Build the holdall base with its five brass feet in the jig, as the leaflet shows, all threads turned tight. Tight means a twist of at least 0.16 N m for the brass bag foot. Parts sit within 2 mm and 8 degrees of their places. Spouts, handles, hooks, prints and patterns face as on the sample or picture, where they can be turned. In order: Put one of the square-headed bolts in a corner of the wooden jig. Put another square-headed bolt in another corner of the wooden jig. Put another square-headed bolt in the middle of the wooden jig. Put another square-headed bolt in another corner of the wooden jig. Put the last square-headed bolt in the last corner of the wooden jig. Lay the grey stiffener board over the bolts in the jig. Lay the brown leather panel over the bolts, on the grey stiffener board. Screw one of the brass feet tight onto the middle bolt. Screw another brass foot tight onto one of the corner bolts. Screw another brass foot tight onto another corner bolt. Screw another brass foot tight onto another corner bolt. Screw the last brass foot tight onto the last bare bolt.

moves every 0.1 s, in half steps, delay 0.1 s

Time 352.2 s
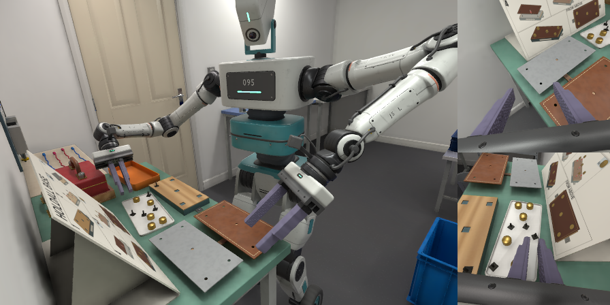C520 R406599438543564437418500443016e423567539 L507589362427567485479500598076e616502388

R524518460
R529524448
R525532452
R519538468501502501500
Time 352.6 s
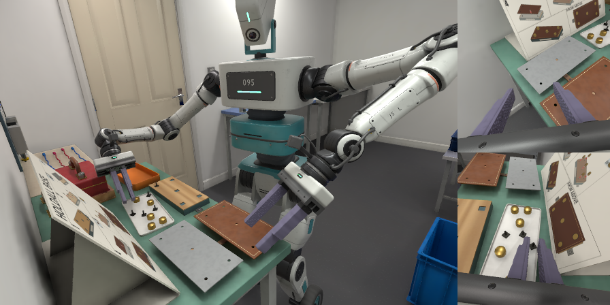C520 R411603429544564437418500443016e424570533 L507589362427567485479500598076e616502388

R512534481e514516485
R505526491
R501514499
hold
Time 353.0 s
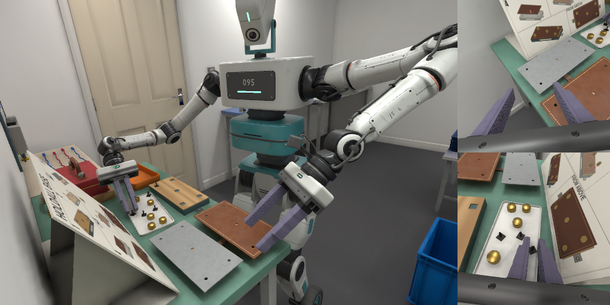C520 R413610425543565437417500444016e427573529 L507589362427567485479500598076e616502388

hold
hold
R500500500500500500484
hold
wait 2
